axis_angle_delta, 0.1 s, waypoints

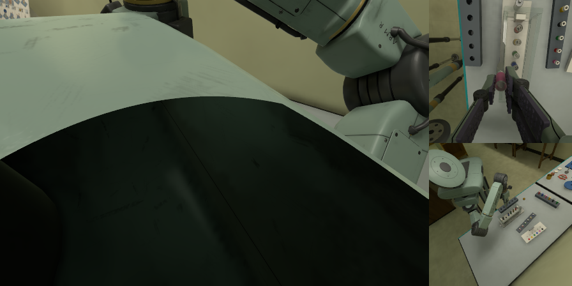R 270 351 261, -1 1 -100, 84 55 0, 14. Base. Head 60 49. Camera 195 68 477, 33 57 -76, 87 -50 0

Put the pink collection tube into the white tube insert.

position: 4.5 -1.9 0.3; rotation: -0.25 -0.08 -0.96 2.8; gripper: 1.2
base: 0.0 0.0 0.0
